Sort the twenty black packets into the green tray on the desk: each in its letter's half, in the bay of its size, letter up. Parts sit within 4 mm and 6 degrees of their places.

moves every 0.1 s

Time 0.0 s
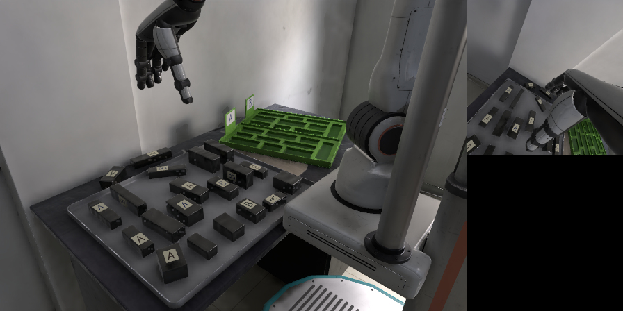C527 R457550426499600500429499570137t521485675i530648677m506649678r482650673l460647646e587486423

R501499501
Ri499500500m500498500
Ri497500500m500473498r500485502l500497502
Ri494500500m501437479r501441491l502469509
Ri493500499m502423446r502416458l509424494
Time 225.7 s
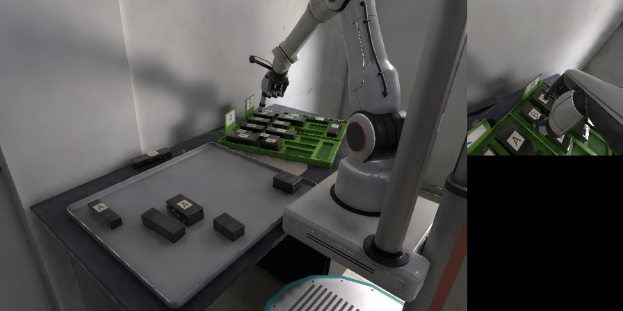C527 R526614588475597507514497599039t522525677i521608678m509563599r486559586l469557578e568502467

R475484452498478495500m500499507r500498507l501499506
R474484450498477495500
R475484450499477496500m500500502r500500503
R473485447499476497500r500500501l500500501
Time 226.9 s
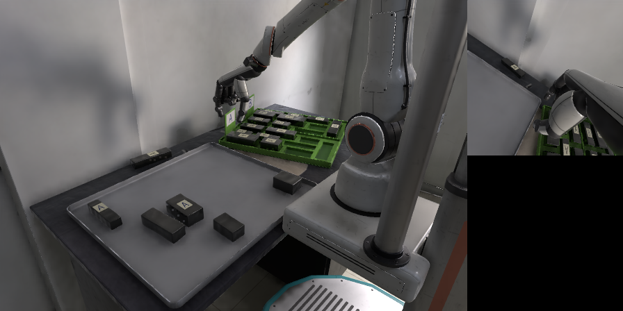C527 R491601516493599492417499556039t522525677i521608678m509562605r486557593l469555584e575489431

R471499440496473502500
R471501440495472502500
R471503439494472502500
R471504440494473501500
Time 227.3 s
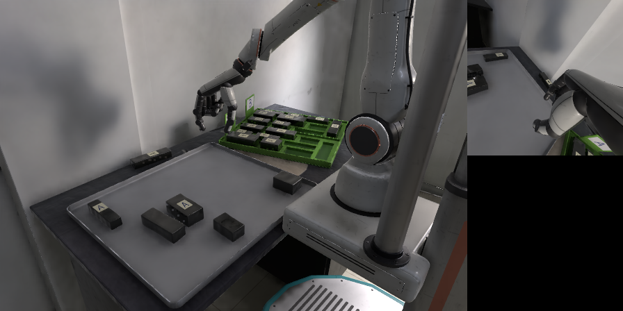C527 R479601490497599485402500518039t522525677i521608678m509562605r486557593l469555584e574489430

R471506439493473501500
R471508440492473501500
R471510441491473500500
R470512441491473499500
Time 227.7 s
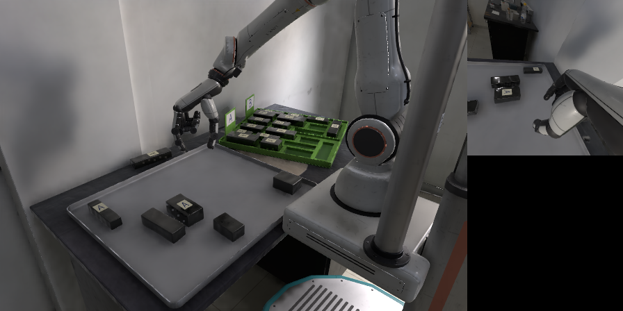C527 R467605464506597477402501478039t522525677i521608678m509562605r486557593l469555584e566491435

R470514441490474499500
R471516441490474498500
R471517441489474496500
R471519442490475495500
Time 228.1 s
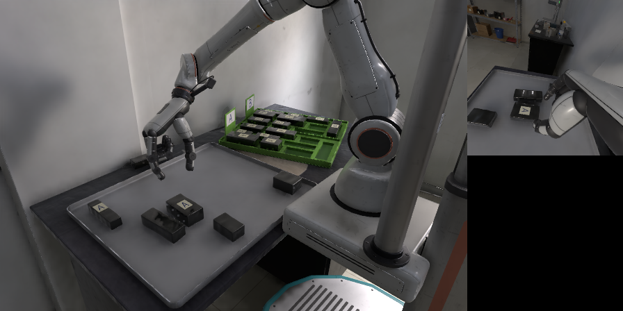C527 R454612438523593471419502442039t522525677i521608678m509562605r486557593l469555584e546498441

R472521445491476494500
R477522452492480494500
R482522462493485495500
R490517476495491498500
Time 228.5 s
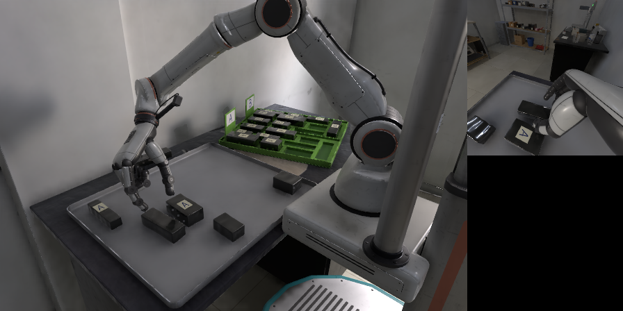C527 R446621419539587471439501421039t522525677i521608678m509562605r486557593l469555584e523512441

R496512488497496499500
R500505496
hold
hold
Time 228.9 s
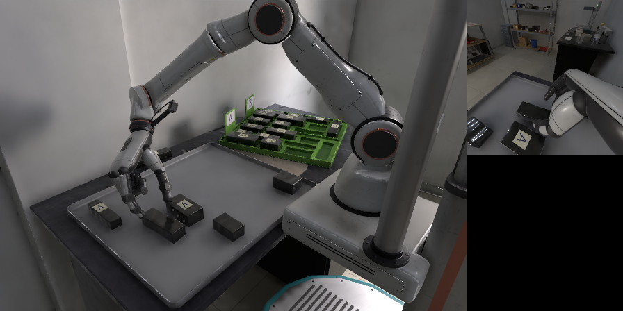C527 R445623417540587471440501420039t522525677i521608678m509562605r486557593l469555584e520516441

hold
hold
R501500501
hold
hold
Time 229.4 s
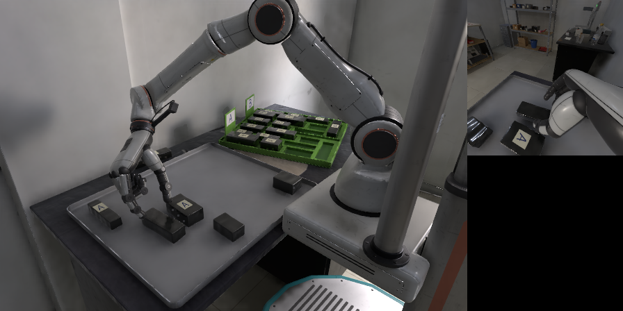C527 R445623418540587470440500420039t522525677i521608678m509562605r486557593l469555584e520516441

hold
R500501502t499505500i500495500
R499503503500500501500t500506499i501495499
R500506503t501518497i502483497m500500497r500501497l501500497
R501508501t500501500i500499500m500500501r500500501l501500500
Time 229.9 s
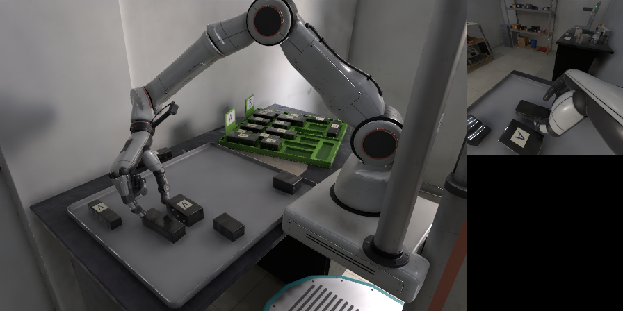C527 R444625419539587470440500420028t522533676i522601677m509562604r486557593l469556584e519517442

R501514500t501511499i501489499m500500498r500500499l501500499
R501517499t499493502i499506502m500500502r500500502l500500502
R502516500i499504501
R502510500t499492501
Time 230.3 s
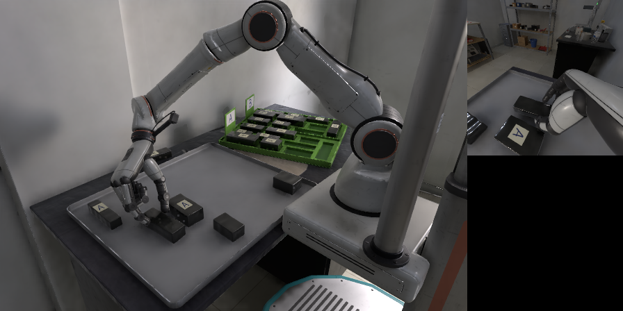C527 R444632419540587470440500420027t522533677i522601678m509562605r486557593l470555584e516520442

R501504500
R501500500
hold
hold
Rt500504500i500496500
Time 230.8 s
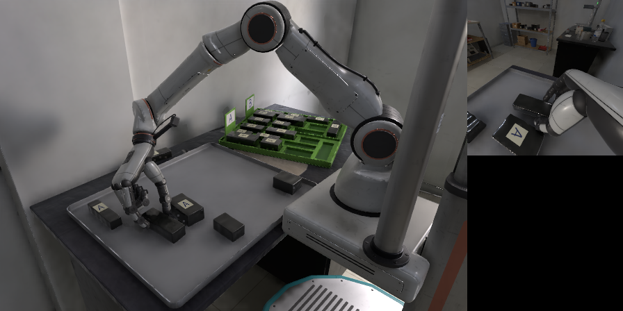C527 R444633419539587470440500420031t521530677i521602678m509562605r486557594l470556585e516520443

Rt500506500i500494500
Ri500494500
Rt500505500i500494500
Rt501506498i501492498r500500499l501500499
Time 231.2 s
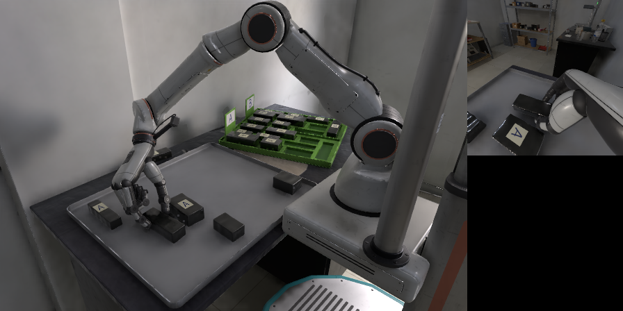C527 R444633419539587470440500420024t521535677i522598679m509562605r486557594l470556585e516520443

Rt502521495i503478494m500500496r500500496l501501497
Rt503534489i505466488m500499495l501500496
R501495500t503537488i505465487r500500496l501500496
R501490500t503538488i505463487m500500495r500500496l501501496
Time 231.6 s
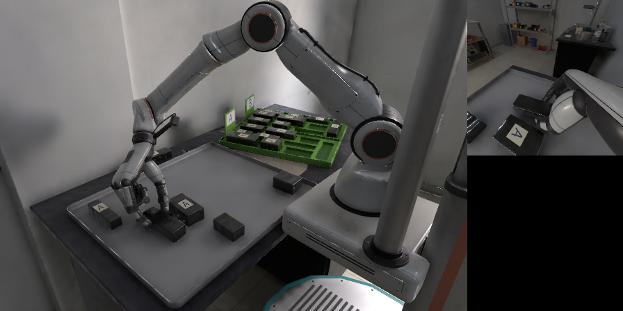C527 R444632419539587470440500420021t521537676i522596678m509561601r486557589l470556580e516520443

R501481500m500500495r500500496
R502474500501500500500r500501496l500501497
R507468503504502499500t504536489i506466488m500500496r500501496l500500497
R514466507507503497500t504533490i506468489m500500496r499501496l500501497
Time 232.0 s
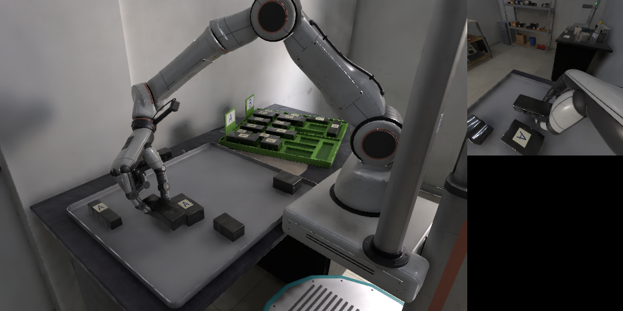C527 R446621420540588473438504422021t521536676i521596678m509561595r486558584l470557576e521514441

R524468514512505495500t503530491i505470491m500500496r499501496l500501497
R531472520518508494500t503529492i504471491m500501496l500501497
R534476524523510495500i503472491r500502498l500501498
R534479527526510496500t503528492m500502498r500502498l500501498
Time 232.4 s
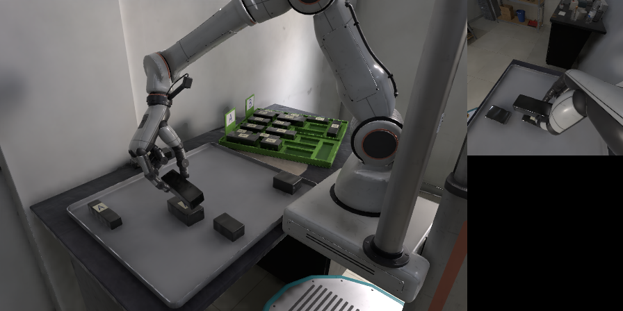C527 R459610430543590492429528435022t521536676i521596678m509562590r486559581l469559573e538501435

R531483528527511497500i504473492m500502499
R525487527527511500500t503527492r499502499
R519490524527510502500
R516492523528510503500
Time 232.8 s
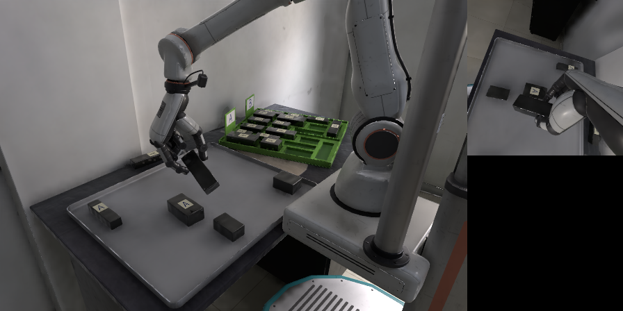C527 R469605442543588519420547464023t521536676i521596678m509564589r485561579l469559572e556492428

R513494522528511505500
R510495521528511506500t503529492i505471491
R507497522528509507500
R504499523527508508500
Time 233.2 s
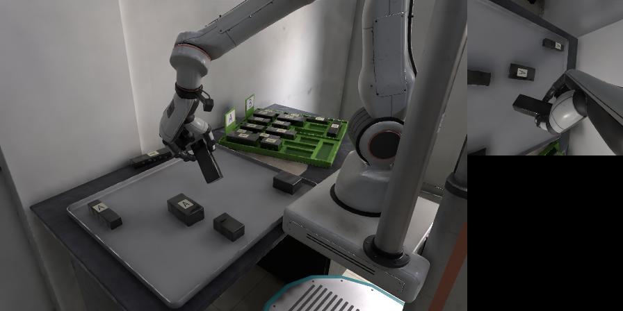C527 R473603454541580545412547498023t521536676i521596678m509564589r485561580l469559572e567489423

R502500525527508509500
R499501526526506510500
R495505526525504512500
R491508525524502514500t502530491
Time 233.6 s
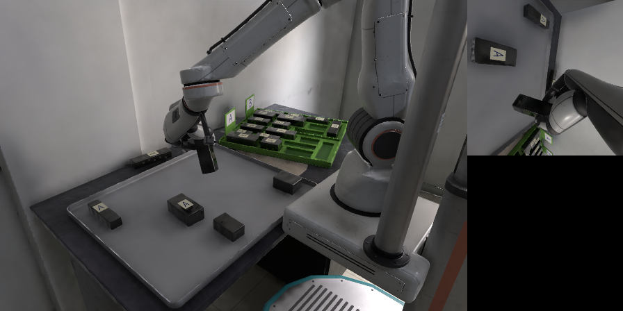C527 R471604466534566566406528521023t522536676i521596678m509564589r485561580l469559572e566490422

R487512521523501514500
R484518517521500514500
R484523511517498512500
R488524506511497508500i504470490
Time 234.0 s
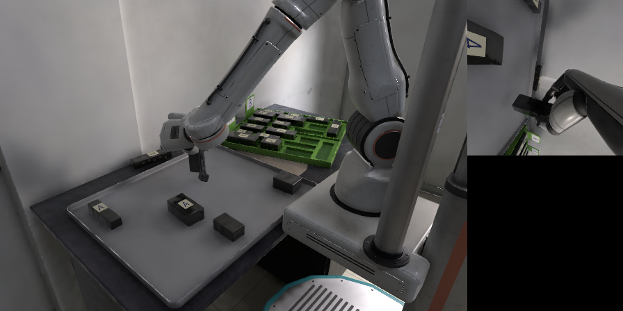C527 R464611473524553582403503526023t521536676i521596678m509564589r485561580l469559572e551493420

R494519502506498504500
R499514500503499502500
R501507500
hold
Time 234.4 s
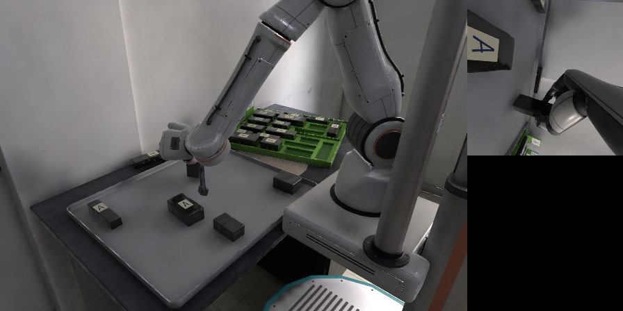C527 R463616473521550584403499525023t521536676i521596678m509564589r485561580l469559572e544497419

R501500501
R501500500
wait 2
R501500500
R501502501
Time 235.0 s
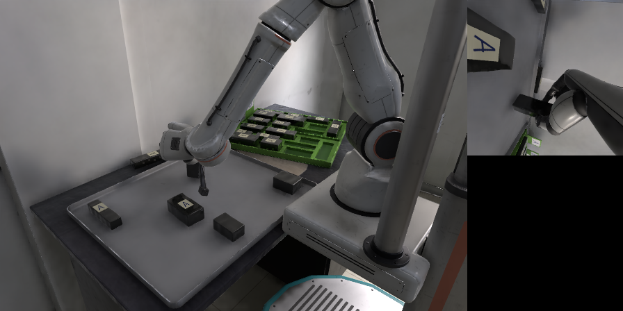C527 R463616473521550584403500525023t521536676i521596678m509564589r485561580l469559572e543497419

R501504501
R501505500
R500505500
R500504500
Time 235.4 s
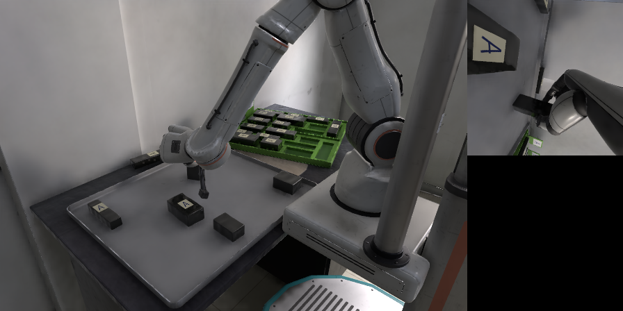C527 R463618473521550584403500525023t521536676i521596678m509564589r485561580l469559572e541498419

hold
R501499500
hold
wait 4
R502499500t502522494i504478494
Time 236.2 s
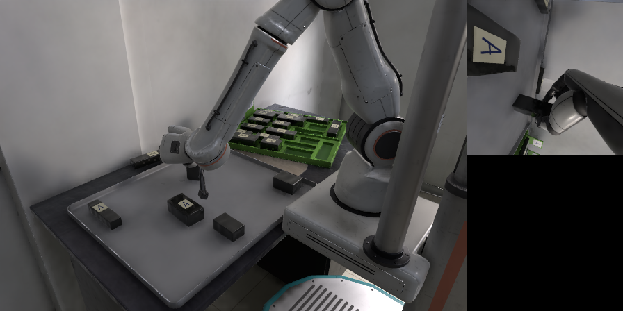C527 R462619473521550584403500525023t521536676i521596678m509564589r485561580l469559572e541498419

Rt500508499i501492499
R501499499t500499500i500501500
Rt500499500i500501500
R500498499t500499500i500502500
